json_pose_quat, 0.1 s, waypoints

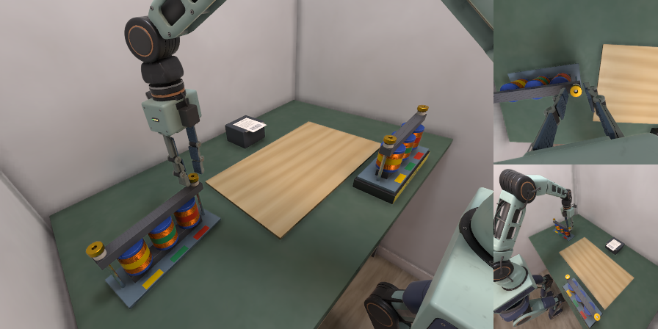R 567 199 958, 0 1 -100, 30 -95 0, 40. Base. Camera 130 384 1276, 64 -52 -57, -68 -73 -9
{"arm": {"position": [0.567, 0.199, 0.958], "rotation": [0.002, -0.988, -0.152, -0.001], "gripper": 0.040}, "base": [0.000, 0.000, 0.000]}

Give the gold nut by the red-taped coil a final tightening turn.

{"arm": {"position": [0.568, 0.199, 0.958], "rotation": [0.001, -0.989, -0.148, 0.001]}, "base": [0.000, 0.000, -0.001]}
